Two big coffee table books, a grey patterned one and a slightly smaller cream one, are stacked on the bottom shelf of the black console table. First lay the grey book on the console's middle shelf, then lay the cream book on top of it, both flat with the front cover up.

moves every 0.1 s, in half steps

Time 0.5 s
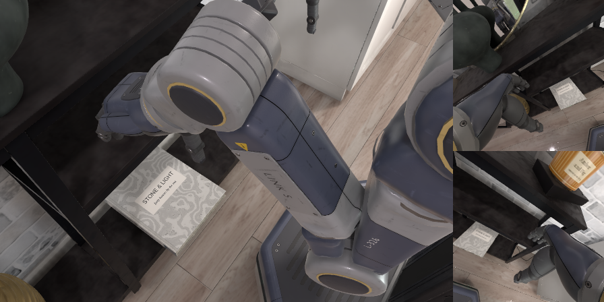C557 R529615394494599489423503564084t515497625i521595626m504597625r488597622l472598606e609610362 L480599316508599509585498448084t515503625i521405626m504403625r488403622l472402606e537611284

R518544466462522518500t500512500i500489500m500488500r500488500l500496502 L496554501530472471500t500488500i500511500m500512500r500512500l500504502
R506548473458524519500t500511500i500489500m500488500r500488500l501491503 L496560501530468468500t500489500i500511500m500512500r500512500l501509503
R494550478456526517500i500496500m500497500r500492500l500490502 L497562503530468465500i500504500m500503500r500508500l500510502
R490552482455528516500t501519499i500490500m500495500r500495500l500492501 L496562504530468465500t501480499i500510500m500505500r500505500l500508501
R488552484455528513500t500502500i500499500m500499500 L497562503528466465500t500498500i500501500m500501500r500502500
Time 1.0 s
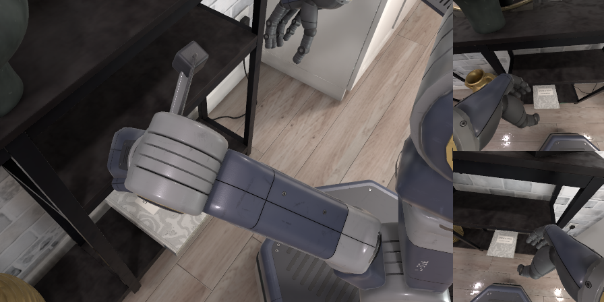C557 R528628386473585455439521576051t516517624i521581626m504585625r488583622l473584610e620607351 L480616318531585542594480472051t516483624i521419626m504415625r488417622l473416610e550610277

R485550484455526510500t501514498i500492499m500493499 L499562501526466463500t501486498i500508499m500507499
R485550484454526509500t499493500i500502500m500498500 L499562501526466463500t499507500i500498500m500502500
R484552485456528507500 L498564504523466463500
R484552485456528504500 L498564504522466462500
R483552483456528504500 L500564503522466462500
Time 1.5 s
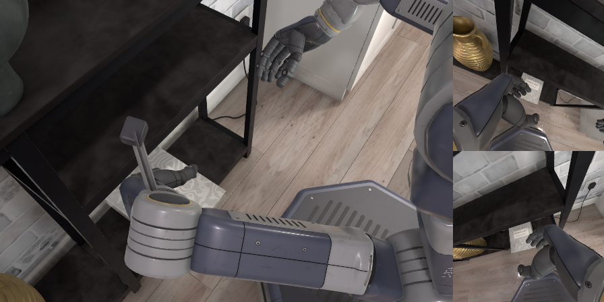C557 R522641381454558433456551574054t515512624i521582626m504582625r488583622l473585609e621606348 L479632321539558571586450493054t515487624i521418626m504418625r488417622l473415609e557609275

R481550485454528503500 L501564504519466461500
R481552485455528497500 L502562506518466460500
R480552486455528494500 L501562504517466459500
R477550486455528494500 L501562504514464458500
R478550485455528492500 L502562506512464460500
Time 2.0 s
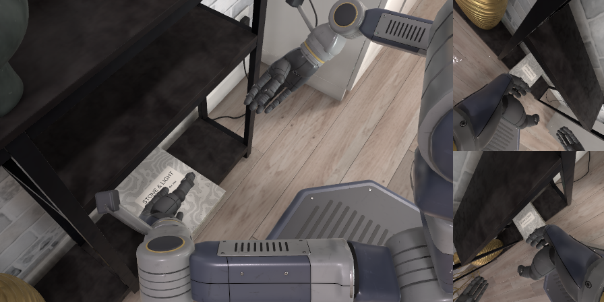C557 R516653377438532429474578557055t515512624i521582626m504582625r488583622l473585609e617608350 L479647323531533589564423506055t515488624i521418626m504418625r488417622l473415609e559608275

R480550483457528490500 L505562506513466457500
R483550481457528487500 L505562506511466458500
R484548479458528486500 L504560507508464458500
R487548477459528483500 L505560506507464456500
R489548475459526481500 L504558507504466456500
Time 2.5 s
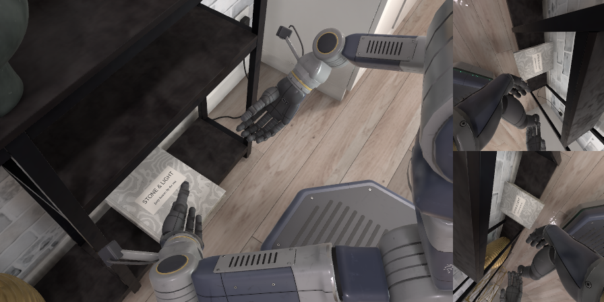C557 R510667372421512440499598521055t515512624i521582626m504582625r488583622l473585609e613609354 L479665325506514599520403512055t515488624i521418626m504418625r488418622l473415609e557609276

R490546474459526481500 L504556507503466458500
R490544474461526481500 L504554507504468459500
R494536478470520484500 L504544504503474468500
R497524487479514489500 L503528503501482477500
R499512493488508495500 L503516503499490487500
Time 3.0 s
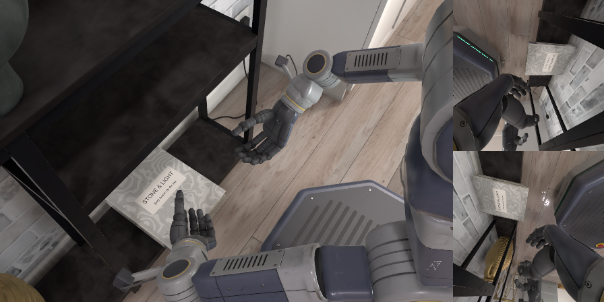C557 R508677367412508453514599491055t515512624i521582626m504582625r488583622l473585609e610610359 L479677327487512598487401510055t515488624i521418626m504418625r488418622l473415609e554610278

hold
R500500500 L500500500500500500500
L501498499
hold
R501500499 L501500499
R501506499e500508500 L500506500e500508500
R500516500e500518500 L500516500e500518500
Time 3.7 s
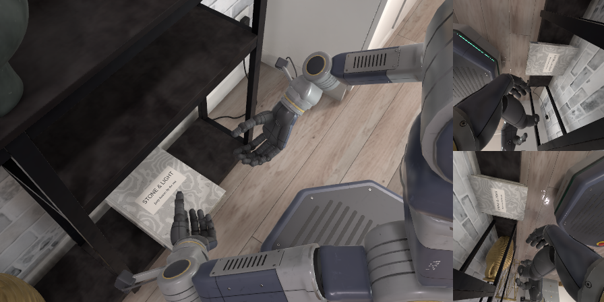C557 R507677367412507453514599490055t515512624i521582626m504582625r488583622l473585609e610611359 L479677327486512598486402510055t515488624i521418626m504418625r488418622l473415609e553610278

R500524500e500526500 L500524500e501526499
R501530499e500534500 L501530499e501532499
R503538500e500538500 L503538500e500538500
R501546501e497540503 L503546500e499540501
R500548500e496540504 L500548500e496542501
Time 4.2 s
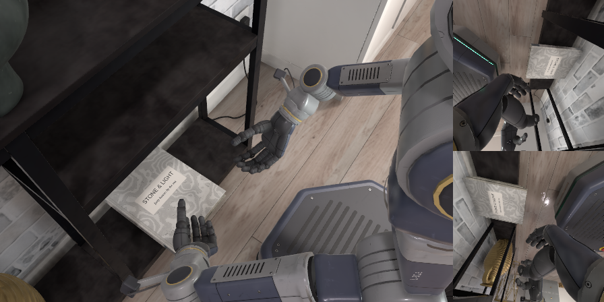C557 R507688367412507453514599490055t515512624i521582626m504582625r488583622l473585609e610620359 L479688327486512598486402510055t515488624i521418626m504418625r488418622l473415609e553619278

R501546499e497542503 L500546500e496542501
R501540499e500542500 L500540500e500542500
R501542499e500542500 L500540500e500542500
R501542499e499542501 L501542499e500542500
R500538500e500542500 L500538500e500540500
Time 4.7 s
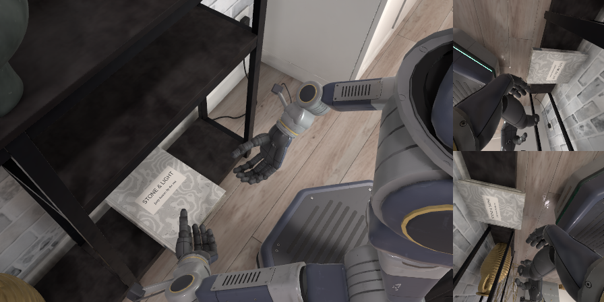C557 R507700367412507453514599490055t515512624i521582626m504582625r488583622l473585609e609631360 L479700327486512598486402510055t515488624i521418626m504418625r488418622l473415609e553631278

R500538500e500540500 L500538500e500540500
R501538499e500540500 L501538499e500540500
R500538500e500540500 L501538499e500540500
R500540500e500540500 L500540500e500540500
R501540501e500540500 L500540500e500540500
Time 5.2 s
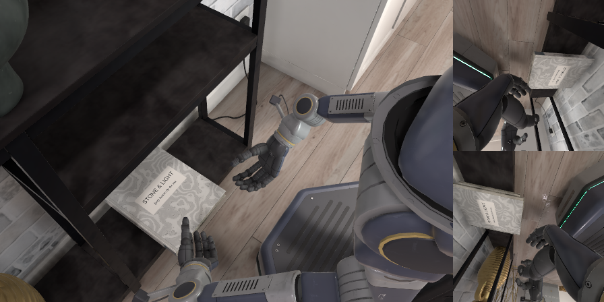C557 R507711367412507453514599490055t515512624i521582626m504582625r488583622l473585609e609642360 L479711327486512598486402510055t515488624i521418626m504418625r488418622l473415609e553642278

R501538501e500540500 L500538500e500540500
R501536499e501540499 L501536499e503540500
R501540499e500540500 L501540499e500540500
R500540500e500540500 L500540500e500540500
R500542500e499542501 L500540500e500540500
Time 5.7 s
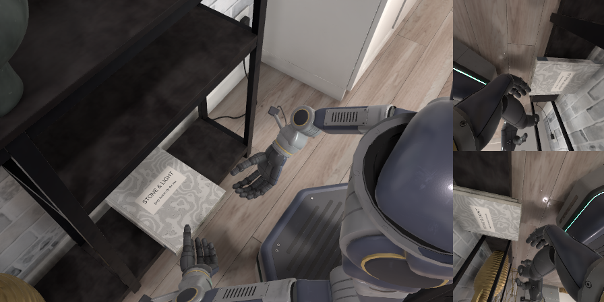C557 R507722367412507453514599490055t515512624i521582626m504582625r488583622l473585609e609653360 L479722327486512598486402510055t515488624i521418626m504418625r488418622l473415609e553653278

R500538500e500542500 L500538500e500542500
R500538500e500542500 L500540500e500542500
R501540499e500542500 L500540500e500542500
R501542499e500542500 L500540500e500542500
R500542500e500542500 L500540500e500542500
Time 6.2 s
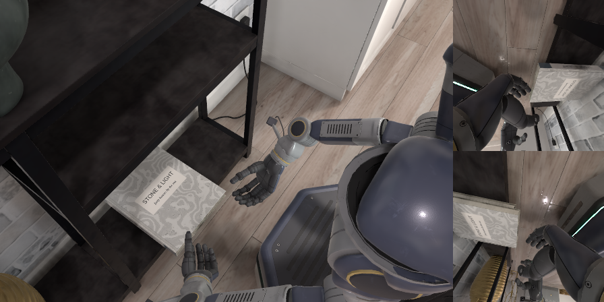C557 R507732367412507453514599490055t515512624i521582626m504582625r488583622l473585609e609665360 L479732327486512598486402510055t515488624i521418626m504418625r488418622l473415609e553664278

R500542500e499542501 L501542499e500542500
R500540500e500542500 L501542499e500540500
R500538500e501540499 L500538500e501540499
R501540501e500540500 L500538500e500540500
R501540499e500540500 L501538501e501540501
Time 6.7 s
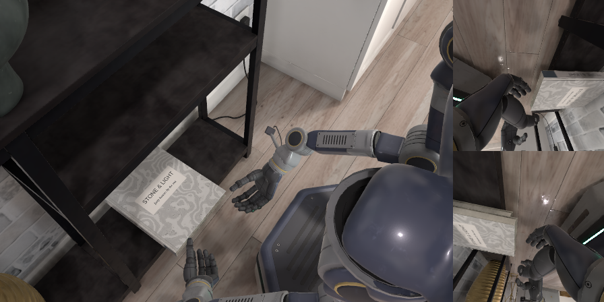C557 R507745367412507453514599490055t515512624i521582626m504582625r488583622l473585609e609676360 L479745327486512598486402510055t515488624i521418626m504418625r488418622l473415609e553675278

R501536499e501540499 L500536500e503540500
R500530500e504540496 L500530500e504540499
R500522500e503534495 L500524500e506534498
R500514500e502522496 L501516499e503522497
hold
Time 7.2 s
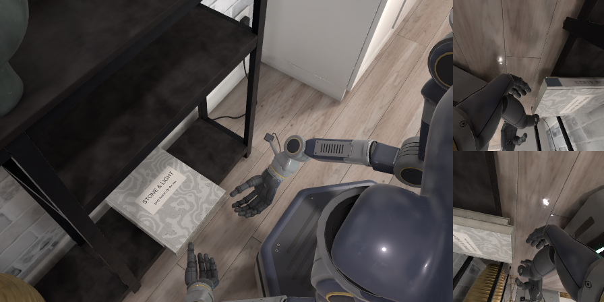C557 R507752367412507453514599490055t515512624i521582626m504582625r488583622l473585609e610685359 L479752327486512598486402510055t515488624i521418626m504418625r488418622l473415609e554685278

hold
hold
hold
R494510502501502501500 L496510504501496501500
R490522506503504503500 L490522509503492503500
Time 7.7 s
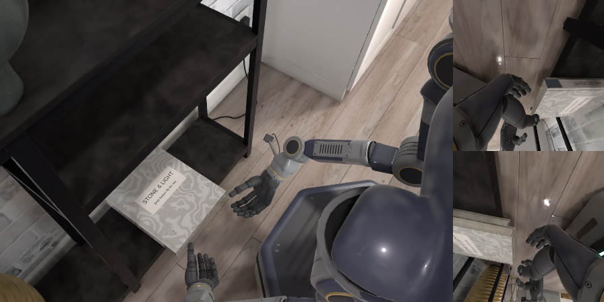C557 R506754367411507454513599490055t515512624i521582626m504582625r488583622l473585609e610685359 L478754327484512598487401510055t515488624i521418626m504418625r488418622l473415609e553685278

R484536512504506504500 L482534513502490506500
R478542514505508506500 L478542514502486509500
R475536517505510503500 L478538517502484509500
R476526518504512502500t500501500r500497500l500497500 L476526518501486504500t500499500r500502500l500503500
R476514518504514502500t501508500i500496500m500498500 L476512518500486503500t501492500i500504500m500502500
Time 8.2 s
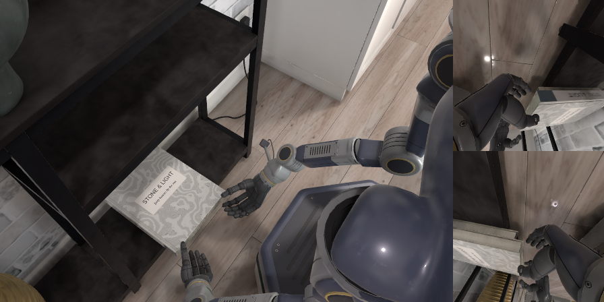C557 R500762372407505463508599493055t515512624i521582626m504582625r488581622l473583609e603686367 L471763332472508596491401506055t515488624i521418626m504418625r488418622l473417609e548686279

R476504516503514500500t500504500i500497500m500497500r500497500l500496500 L476504518499486501500t500496500i500503500m500503500r500503500l500504500
R482500513501512499500t500511500i500489500m500488500r500490500l500490500 L482500516499488501500t500489500i500511500m500512500r500511500l500510500
R487500509501510499500t500511500i500488500m500488500r500488500l500487500 L488498511t500489500i500512500m500512500r500512500l500513500
Ri500487500m500488500r500488500l500488500 L496498504500496500500i500513500m500512500r500512500l500512500
Rt500509500i500494500m500495500r500494500l500495500 L499500501500498500500t500492500i500506500m500505500r500505500l500505500
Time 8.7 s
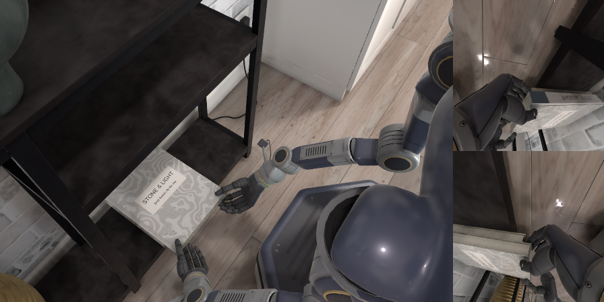C557 R496763374405506471508599494030t515524625i521568626m504570626r488568622l472568609e601686369 L468763335464509593491401506030t515476625i521431626m504430626r488432622l472432609e547686279

Rt500501499i500498499m500499499r500494500l500496500 Lt500500499i500502499m500501499r500506500l500504500
R500498500t501515496i500492497m500496498 Lt501485496i500508497m500504498
Rt503529490i499484495m500492497 L500498500t503471490i499516495m500508497
R506496498500498500500t504536485i499480493m500489496 L506494498500502500500t504463485i499520493m500511496r500506498
R516492494500494500500t504535486 L515492492500504500500r501507498
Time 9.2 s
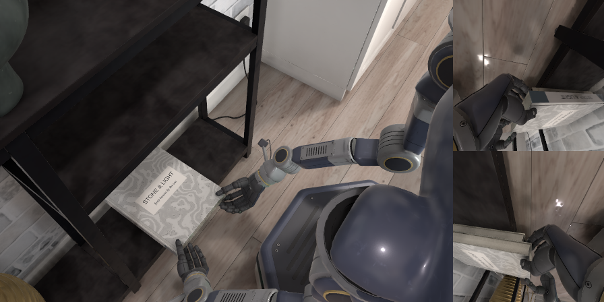C557 R496762374405506470508599494027t515527624i521568625m504570625r488563622l472566609e602686368 L468763335465509593492401506028t515473624i520432625m504430625r487434622l472434609e547686279

R532492488499488501500i499478493m501487496r500499500l500498500 L531492486501510499500i500522493m500512496r501508497l500502500
R546492483497484503500i499476492m501485495 L544492480501518499500t504466486m501513496
R554496479497482503500r500499500 L551494476501522499500
R552500480499482501500t503525491i499481495m500488496 L548498476504520499500t503475491i499518495m500511497r500502499
R536504487499486501500t501509498i500494499m500496499 L536504484504514499500t500492498i499507499m499504499r500495502l500499500
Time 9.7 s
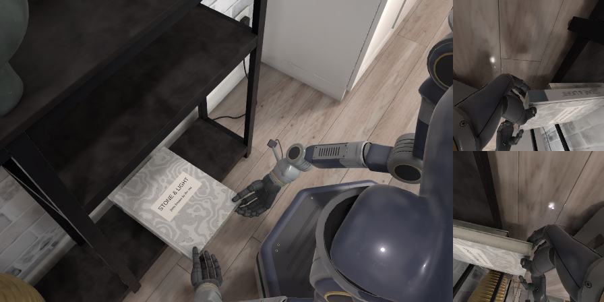C557 R509762369410506456509599494027t515528624i521569626m504571626r488562622l472564609e608686362 L481762329480508598491401506028t515472624i522430626m504428626r488441620l472436609e553685278

R522504491499492501500t500499500i500501500m500501500r500501500l500502500 L520506493t500502500i499500500m499500499r499492503l500498500
R512504495t500498500i500502500m500502500r500503500l500503500 L510504496t500503500i500498500m500499499r500492502l500497500
Rt500497500i500503500m500504500r500505500l500505500 L506502498500502500500t500503500i500497500m500497500r500494501l500496500
Rt500497500i500504500m500505500r500505500l500505500 Lt500503500i500496500m500496500r500494500l500495500
Rt500490500i500508500m500507500r500514500l500513500 Lt500510500i500493500m500493500r500489500l500487500
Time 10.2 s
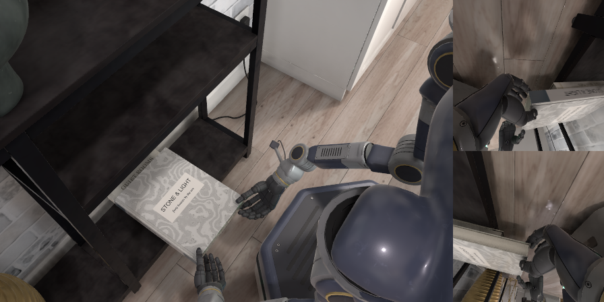C557 R511763368411505454509599494037t515522624i521574626m504576626r488567622l472569609e608686361 L483763328482507598492401506037t515477624i521426626m504425626r488430622l472431609e553685278

Rt500489500i500506500m500503500r500511500 Lm500496499r500490499
Rt500493500m500501499r500509500l500509500 Lt500506500l500491500
Rt500499500
R499498501
R493500507503502503500 L491500505501506501500
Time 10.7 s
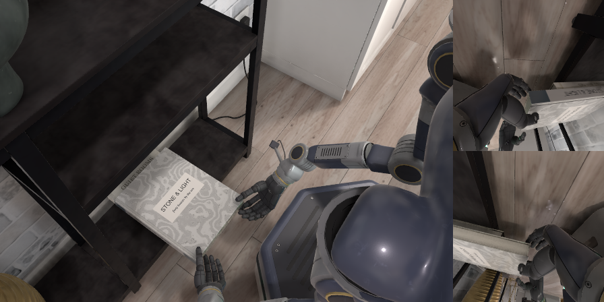C557 R511763369411505454508599494048t515515624i521579626m504578625r488578622l472580609e608686361 L483763329483507598492401506048t515485624i521422626m504422625r488421621l472420609e553685278

R485500513505504506500 L481500509504512504500
R476500521507506507500 L468500515508518509500
R467500526506508510500 L459500520509522510500
R464500526507512507500 L456500523507520507500
R467500524505514506500 L462498523504512504500
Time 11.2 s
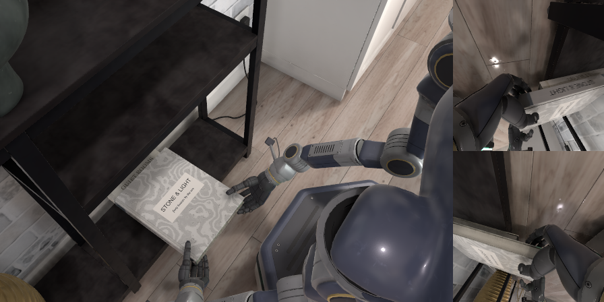C557 R503763375408501462501600499048t515515624i521579626m504578625r488578622l472580609e604686366 L473763334499500600499400500048t515485624i521422626m504422625r488421621l472420609e537686283

R476500518503512503500 L473498518501506504500
R484498512500508500500 L484500512
R493498504500504500500 L491500505
hold
hold
Rt500505500i500495499m500496500r500495500l501496500 Lt500496500i500505499m500504500r500504500l501504500
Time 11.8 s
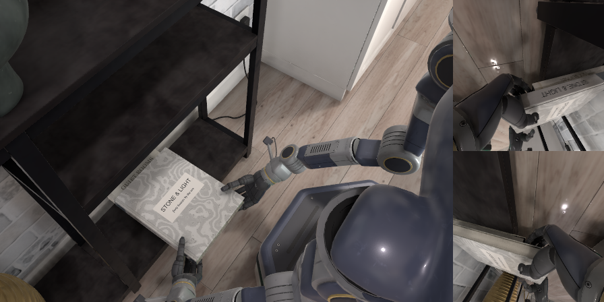C557 R500763377406500467500600500048t515515624i521579626m504578625r488578622l472580609e602686368 L470763336501500600500400500048t515485624i521422626m504422625r488421621l472420609e531685285

Rt500512500i500487499m500488500r500488500l501488500 Lt500488500i500513499m500512500r500512500l501512500
Rt500512500i500487500r500488500
Rt500511500i500490500m500489500r500494500l500490500 Lt500490500i500510500m500511500r500511500l500510500
Rt501508498i500498499m500499499r500498499l500497500 Lt500501500i499500500m501500500r500505500
Rt502522493i499491497m500497498r500496499 Lt501488497i499506498m501502498r500502500
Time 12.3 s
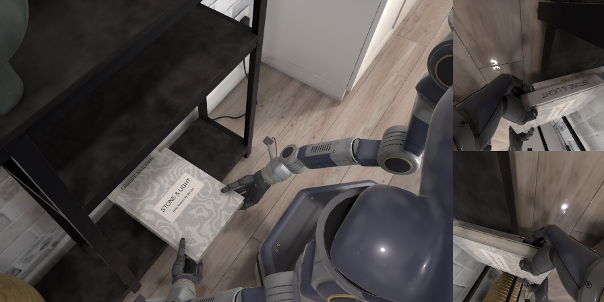C557 R500763377406500467500600500029t515524625i521568626m504568626r487568622l473568609e603686367 L470763336501500600501400500030t515477625i521432626m504432626r488432622l472433609e531685284

Rt504535486i499485494m500493496r500494498l500499500 Lt502473491i499513496m501506497r500504499
Rt504535486i499483494m500491496 Lt504464486i500519494m500510496r500506498l500502499
Rt504536485i499480493m500488496l500497499 Ll500503499
Ri499480494 Lt504465486i499520494m500512497
Ll501502500
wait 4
L501496501
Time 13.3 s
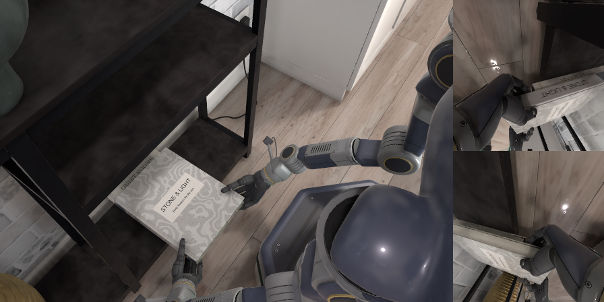C557 R500763377406500467500600501027t515526624i520568625m504568625r487568622l472568609e603686367 L470763336501500600501400500027t515474624i521433625m504432626r487432622l473433609e531685284

hold
hold
R506496498 L504492499
R510492494499496499500 L510490494
R522492483499490499500 L522488483
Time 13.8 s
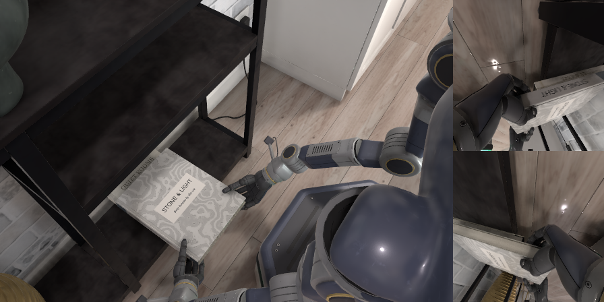C557 R501762377406500466500600501027t515526624i520568625m504568625r487568622l472568609e604686366 L471762335501501600501400500027t516474624i521432625m504432626r487432622l473432609e533686284

R534492475499484501500 L534488475
R541498471499482501500 L540492470t503466487i500521493l500502500
R539502471497482500500t502527490i500485495m500491497r501496499l501498500 L537498472t502474491i500516495m500509497r501505499
R528504478499486499500t500510498i500495499m500497499r500499500l500499500 L525502480501502499500t500491498i500506499m500503499r500502500l500501500
R518506487500490500500t500499500i500501500m500501500r500501500l500501500 L515504490t500501500i499499500m500499500r500499500l500499500
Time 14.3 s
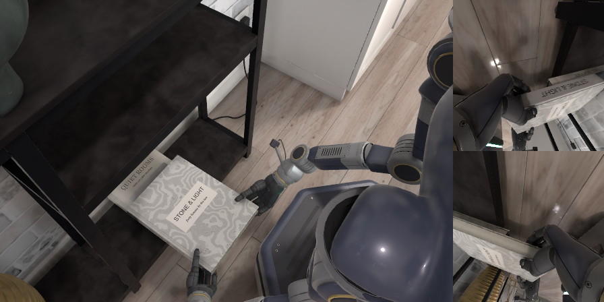C557 R510762370412500453500600501028t515526624i521569625m504569626r487569622l472568609e608686361 L481762328501501600501400501028t515474624i521431626m504431626r487431622l472432610e542686282

Rt500498500i500502500m500502500r500502500l500502500 L507502496501500499500t500502500i499498500m500498500r500498500l500498500
Rt500497500i500503500m500503500r500503500l500503500 Lt500504500i500497500m500498500r500497499l500497500
R500500500t500497500i500504500m500504500r500504500l500504500 Lt500504500i500497500m500497500r500497499l500496500
Rt499490500i500509500m500509500r500508500l500510500 Lt500510500i500491499m500491499r500491499l500493500
Rt499492500i500506500m500506500 Lt500508500i500493499r500493500l500491500
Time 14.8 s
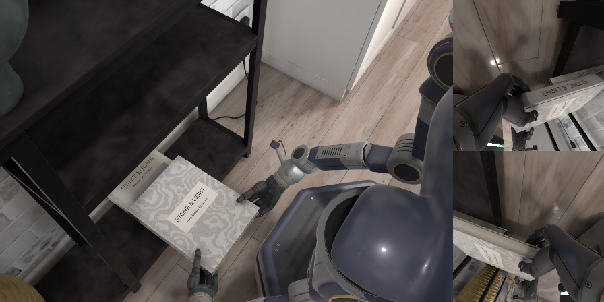C557 R511763369413500451500600500043t515518624i521576625m504576626r487576622l472576609e607686361 L481763328501500600500400500043t515482624i520423625m504423626r487424621l472425610e542686282

Rl500507500 Lt500505500i500496499m500496499
Rt500499500
hold
hold
L499500499
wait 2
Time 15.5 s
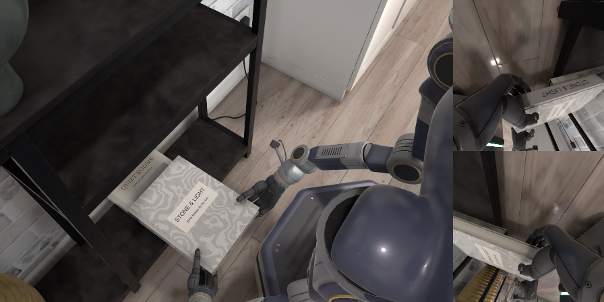C557 R511763369413500451500600500048t515515624i521578625m504578626r487579622l472581609e607686361 L481763328501500600500400500048t515485624i520421625m504421625r487421622l472419610e542686282

hold
R487498509500504500500 L488498511
R472498520500510500500 L473498521
R463500528500516500500 L461500529
R460500527500520500500 L457500530
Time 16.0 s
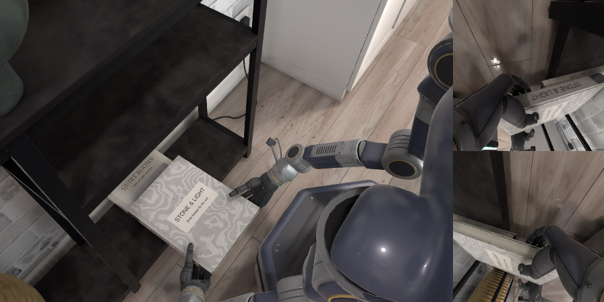C557 R506763373409500457500600500048t515515624i521578625m504578626r487579622l472581609e605686365 L476763331501500600500400500048t515485624i520421625m504421625r487421622l472419610e537686283

R466498522500518500500 L466498525
R481500514500512500500 L479498516
R493500507500506500500 L490498506
R499500501
hold
Rt500505500i500496500m500495500r500495499l500495500 Lt500496500i501504500m500504500r500504500l500503500
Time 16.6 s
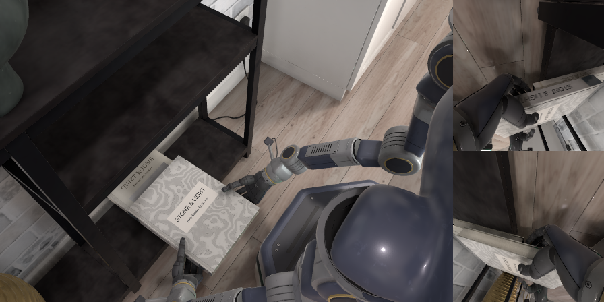C557 R500763377406500466500600500048t515515624i521578625m504578626r487579622l472581609e603686367 L471763335501500600500400500048t515485624i520421625m504421625r487421622l472419610e531685284

Ri500495500m500494500r500494499 Lt500495500m500505500r500505500
Rt500505500i500495500l500495500 Li500504500r500505500l500503500
Rt500504500i500495500m500494500r500495500l500495500 Lt500496500i500504500m500505500r500505500l500503500
Rt500504500i500495500m500494500r500496500l500495500 Lt500497500m500505500r500505500l500503500
Rt500504500i500495500m500494500r500496500l500495500 Lt500497500i500503500r500505500l500504500
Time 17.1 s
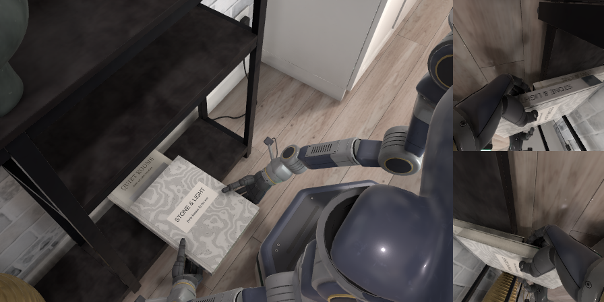C557 R500763377406500466500600500033t515522624i521570625m504569626r487571621l473573609e603686367 L471763335501500600500400500036t515479624i521428625m504429625r487428622l473424610e531685284

Rt500504500i500495500m500494500r500496500l500495500 Lt500497500i500503500m500505500r500505500l500504500
Rt500499500i500495500m500499499r500496500l500495500 Lt500497500i500503500m500499500r500501500l500504500
Rt500508498i500497499m501497498r500494500l500494500 Lt500497500i500503500m500499500l500504500
Rt502523494i500490497m501493497r501498500 Lt499496500i500503500l500505500
Rt503536487i500484494m501489496r501496499l500498500 Lt500494499i500502500m500504499r500502499
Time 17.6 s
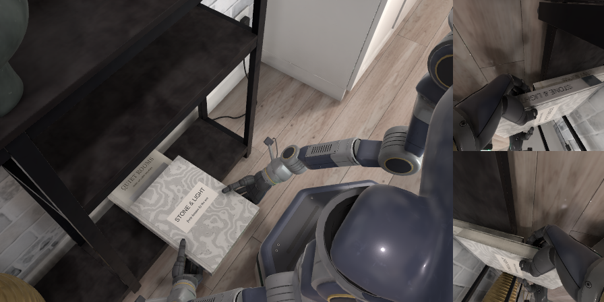C557 R500763377406500466500600500029t515523624i521567625m504567625r487567622l472566609e603686367 L471763335501500600500400500031t515476624i521430625m504429625r487430622l473430610e531685284

Rt504537485i499482494m500489496r501494498l500497500 Lt501480495i499510498m501508498r500504499
Rt504537485i499481494m500488496r500494498 Lt503468488i499517495m501511497r501506498l500503499
Lt504465486i499518494
Rl501496499 Lt504464485i500520494m500512496r501506499
Lt504465485
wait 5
R499496501
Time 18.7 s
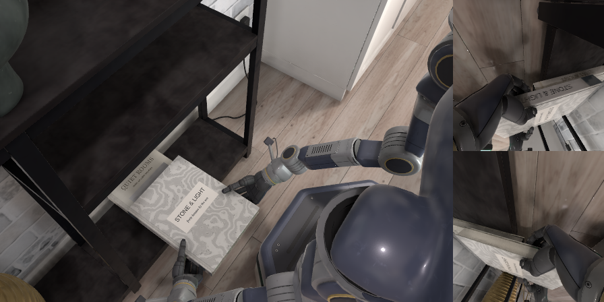C557 R500763377406500466500600501027t515525624i521567625m504567625r487567622l472566609e603686367 L471763335501500600501400500027t516473624i522432625m504431625r488431622l472431609e531685284

hold
hold
R500494500500502503500 L500496500501500501500
R500492500501502504500 L501494499504500504500
R500486497505500509500 L503488497508500509500
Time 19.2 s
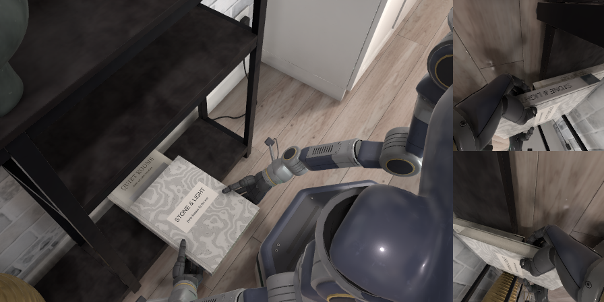C557 R501763377406499467498600503027t516526624i521568626m504568626r487567622l472566609e604686366 L471762335501498600503400498027t517473624i522431625m504431625r488431622l473432609e532686284

R503478497508500515500 L503480497511500512500
R504468499510500518500t502535486i499478493l501498500 L506468498513500515500
R504452499510500518500 L504456499515500516500i499522493r500505499l500501500
R503438497510500518500 L504442496513500515500t499467485i499524492l500501500
R503426495509500516500t497533486i501475492m501487496l499499500 L504428496512500513500
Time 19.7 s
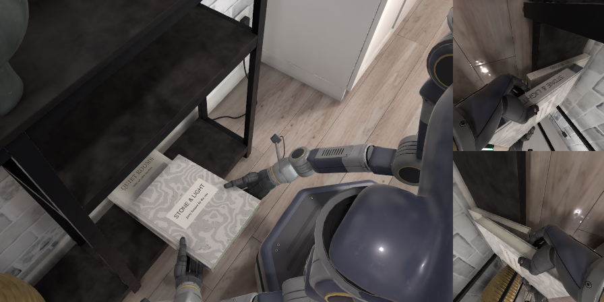C557 R502752376406491466486598512026t521528624i519571626m503567626r487563621l473564609e609686360 L472752334502490599516402490027t522471624i520427625m504431625r488435621l473434609e539686282

R506412498505500514500t495533486i501474491 L507412499511500512500t495468486m501512496r500503499l500501500
R509402495503500513500 L509400498509500510500
R512394495t494533486l500498500 L513394497t494468486i500526492
R516392494 L517396495
R525394492501500507500t493533485 L526398493
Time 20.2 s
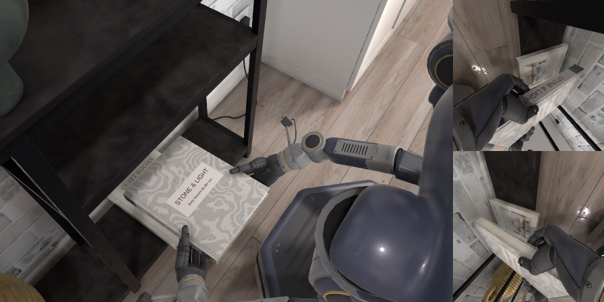C557 R506727374407488466482597515026t520528624i519571626m503567626r487564621l473561609e621682349 L476727333502488599520403488027t521471624i520428625m504431625r488435621l473435609e555684277

R535400488 L536402489t493468486l500501500
R548408484t492533485l500501500 L551410485
R558414481 L562418482
R566420479 L571424480t492468486
R572424476t492532486m501486495 L575426479
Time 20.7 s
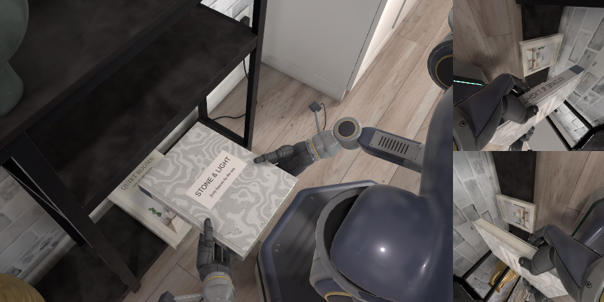C557 R520708370407488466482597515026t519528624i519571626m503568626r487564621l473562609e634672335 L490707328502488599520403488027t520471624i520428625m504431625r487435621l473436609e573678271

R575426476 L578428479505502503500
R572428476t491532486l500499500 L576430478e572440458
R564434478 L566438481t491468486l500501500e563436444
R554444482 L556448485e552442465
R536458487t491532485 L540460491e538458482
